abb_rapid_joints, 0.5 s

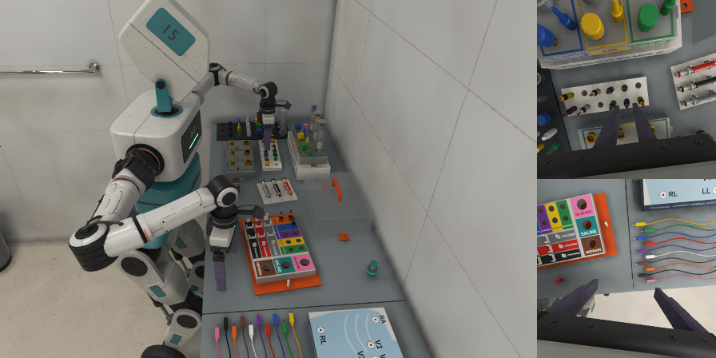R joints 130 84 -116 122 -79 99 -142, 340 -379 168, 0 0 -100, 0 -100 0, 128. L joints 93 89 -92 121 -89 91 -135, 341 409 93, 0 0 -100, 23 -97 0, 29. Torso joints 341. Base. Camera 534 -1110 994, -10 81 -58, 99 13 2
T_ROB_R: MoveAbsJ [130.3,83.6,-116.2,122.0,-78.9,99.5,-141.7], vmax, fine, tool0;
T_ROB_R: g_MoveTo 128.0;
T_ROB_L: MoveAbsJ [92.9,88.9,-91.7,120.8,-89.4,91.0,-134.9], vmax, fine, tool0;
T_ROB_L: g_MoveTo 29.0;
Set_torso [341.5];
Set_base [0.0,0.0,0.0];

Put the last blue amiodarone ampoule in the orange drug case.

T_ROB_L: MoveAbsJ [88.5,88.6,-94.4,120.6,-93.1,85.0,-134.6], vmax, fine, tool0;
